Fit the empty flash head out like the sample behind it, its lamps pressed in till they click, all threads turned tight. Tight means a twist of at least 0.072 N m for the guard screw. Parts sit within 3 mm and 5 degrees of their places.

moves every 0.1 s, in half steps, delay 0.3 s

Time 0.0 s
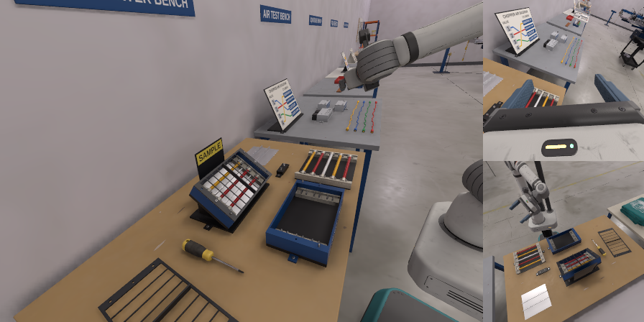C527 R592534442533532589592466478110e660493368

hold
B504500503
B513500512
B524501525
R495502503 B534501539
B541501548
B543502555
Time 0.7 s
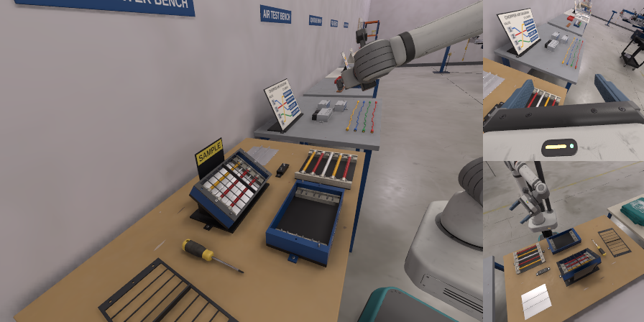C527 R589534443532532589592467479110e659493370

B541502557
B535502553
B525503542
B513504526
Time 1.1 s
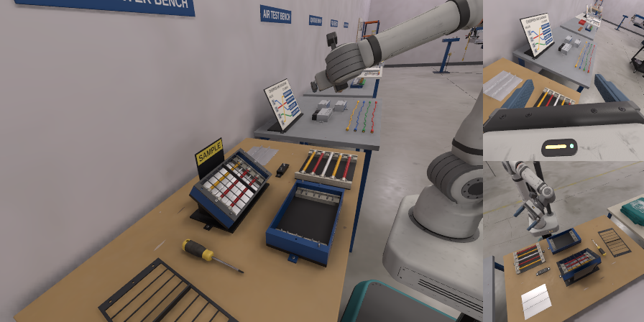C527 R568534448523532592593466488110e646493381

hold
hold
hold
hold
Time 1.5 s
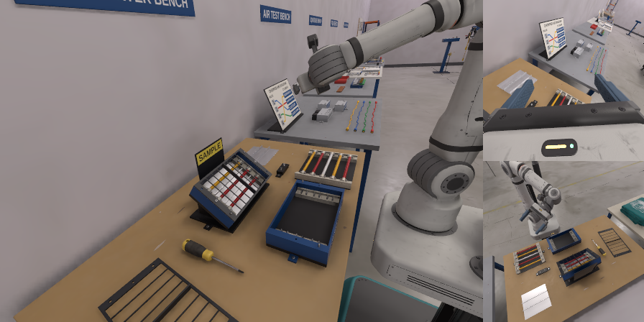C527 R555534447515532593594466496110e636493388

R501500502
hold
hold
hold
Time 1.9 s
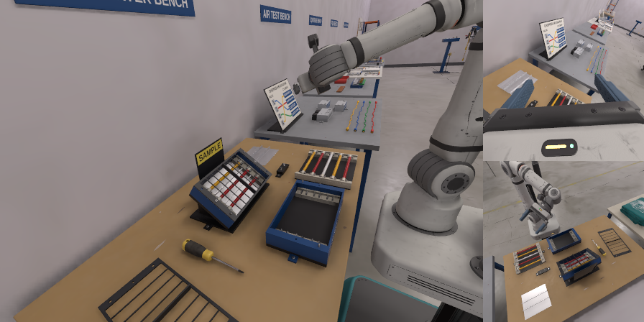C527 R555534447515532593594466496110e636493388

R489522523492502506460 B500500500
R478544548482504513460
R469560566475506518460
R466568569472508520462
R465570572472510520500
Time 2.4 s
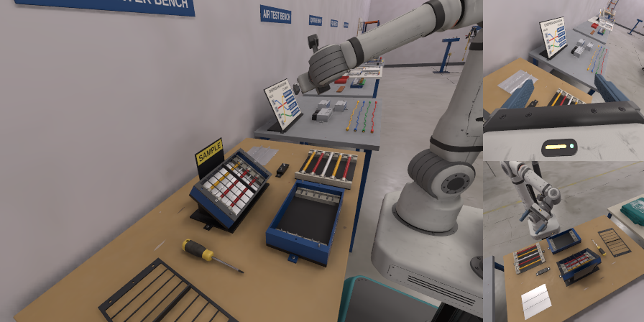C527 R554536449515535593595468497110e635493388

R462572573472510520500
R462572573470510521500
R464570573470512521500
R464570573471512518500
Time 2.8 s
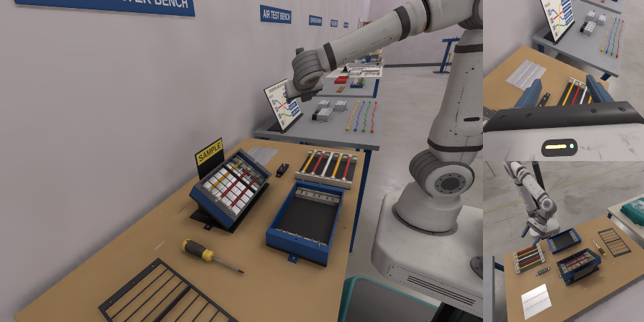C527 R548550464514554583598481496075e625493390

R462570573471512518500
R462570573471514518500
R464568573470514516500
R463568571469516515500
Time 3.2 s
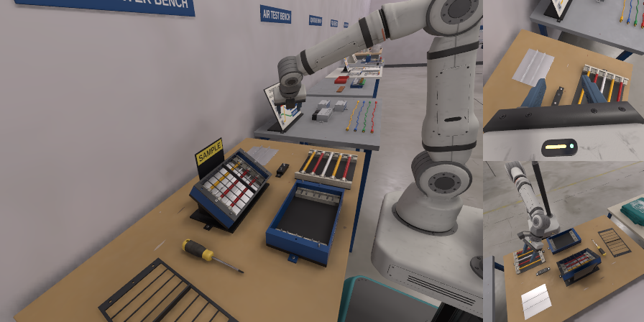C527 R540565480512572568599494490064e611495398

R463566571471516514500
R463566571471516514500
R465566570471516514500
R465566570470516512500
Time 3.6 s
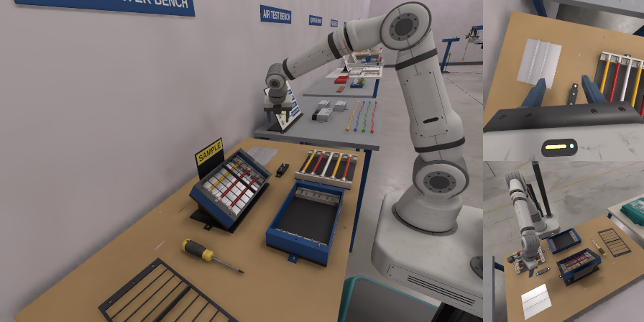C527 R532580496509587548598502479064e597501413

R463566571471516509500
R463564571471518509500
R462564569470518507500
R468568559474516506500
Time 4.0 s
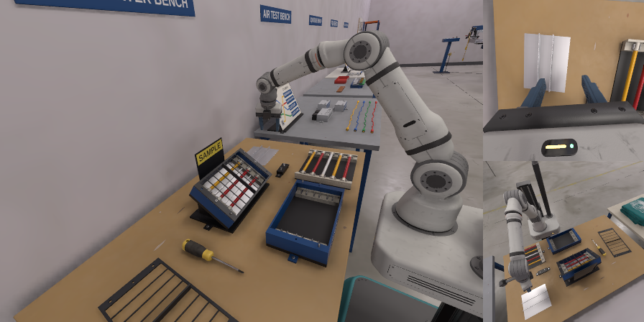C527 R524595512505596527594505466064e585515432

R476572547480512505500
R486560527491506504500
R494546512496502502500
R499524503
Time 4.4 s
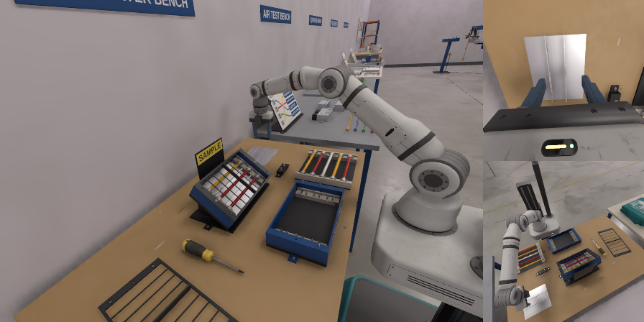C527 R517610527502600505588501453064e575539453

hold
hold
hold
hold
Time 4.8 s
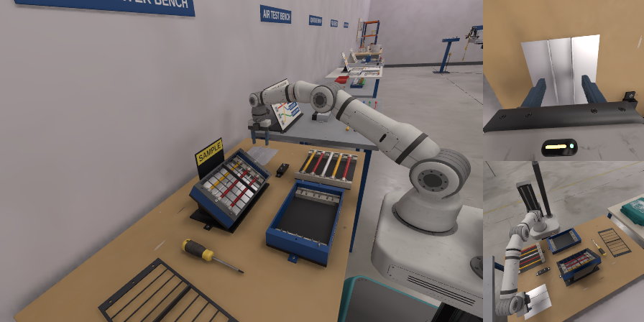C527 R515621530500600499587499451064e572550459

hold
R502526504
R503552507
R503560507
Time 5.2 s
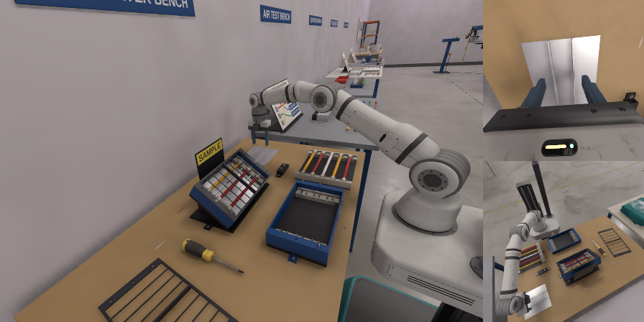C527 R515621530500600500587500451064e572550459

R502546504
R500524500
hold
hold
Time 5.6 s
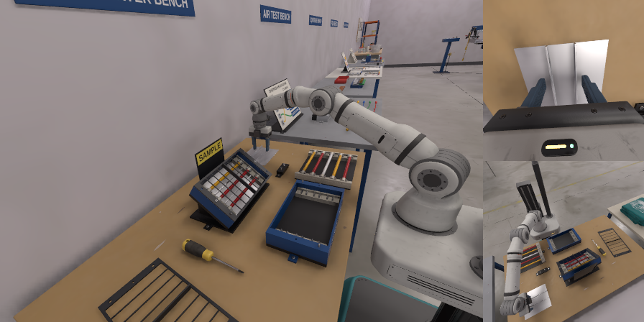C527 R515631532500600499587500451064e572553460

hold
R500500500
R500500500501500502474
hold
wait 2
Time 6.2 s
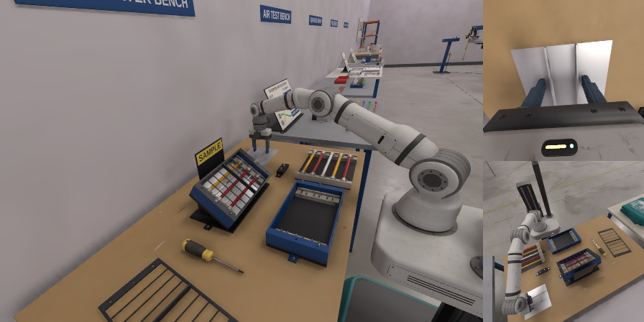C527 R515633532500600500587500451064e571554460

hold
hold
hold
hold
